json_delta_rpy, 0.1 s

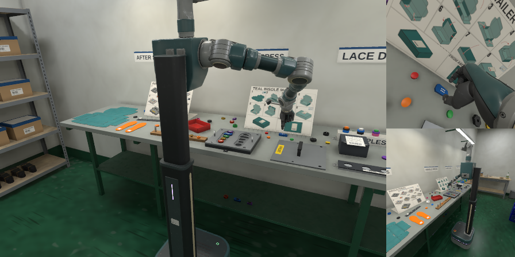R 555 -376 67, 0 1 -100, 100 2 0, 21, tips 15 21 124, 16 72 125, 6 44 74, -10 41 66, -21 39 60. Base. Camera -922 -566 603, 81 46 -35, 48 -88 -4

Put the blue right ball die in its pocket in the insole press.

{"arm": {"position": {"x": 1.0, "y": -0.5, "z": -0.8}, "grip": 0.23}}
